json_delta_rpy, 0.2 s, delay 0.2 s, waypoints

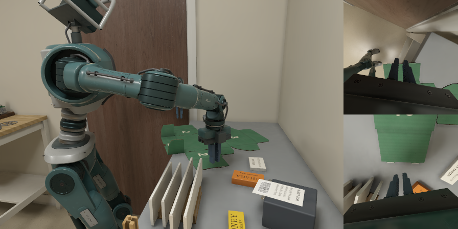R 495 -241 55, 0 -1 -100, 96 26 0, 12. L 495 365 55, 0 1 -100, 97 -25 0, 12. Base. Camera 219 -963 434, 16 95 -26, 98 -18 -4

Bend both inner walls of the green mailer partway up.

{"right": {"position": {"x": 3.7, "y": 5.3, "z": -33.3}}, "left": {"position": {"x": 2.0, "y": -5.5, "z": -32.7}, "rotation": {"roll": 0.0, "pitch": 0.0, "yaw": -0.3}}, "base": {"forward": 0.3, "left": 0.2, "turn_left": 0.0}}
